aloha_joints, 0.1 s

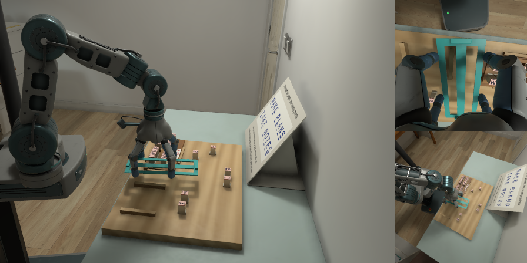R joints 72 -86 6 118 0 55 -24, 423 -85 93, 0 0 -100, 80 60 0, 129, tips 0 -75 157, 74 0 158, 0 73 158, -76 0 158. Torso joints 541. Base. Camera 427 -978 635, 13 89 -43, 99 -12 3
[1.262, -1.493, 0.112, 2.067, 0.002, 0.958, -0.421, 0.80, 0.000, -0.075, 0.157, 0.074, 0.000, 0.158, 0.000, 0.073, 0.158, -0.076, 0.000, 0.158, 0.541, 0.000, 0.000, 0.000]

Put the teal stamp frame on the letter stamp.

[1.209, -1.511, 0.107, 2.045, 0.006, 0.989, -0.595, 0.71, 0.000, -0.069, 0.158, 0.064, 0.000, 0.159, 0.000, 0.062, 0.158, -0.065, 0.000, 0.159, 0.541, 0.000, 0.000, 0.000]
